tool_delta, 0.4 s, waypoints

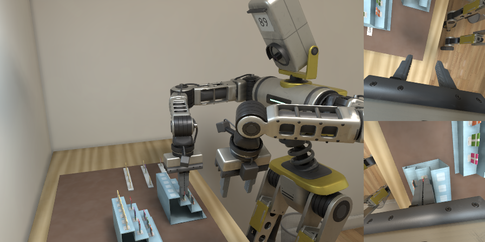R -4 498 899, 0 100 -1, -96 0 -29, 0. L 123 385 695, -6 94 34, 96 -3 26, 52. Base. Camera 605, -1 29 96, 100 2 0

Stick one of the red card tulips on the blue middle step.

R500500502500500500515 L500500500 B500500500
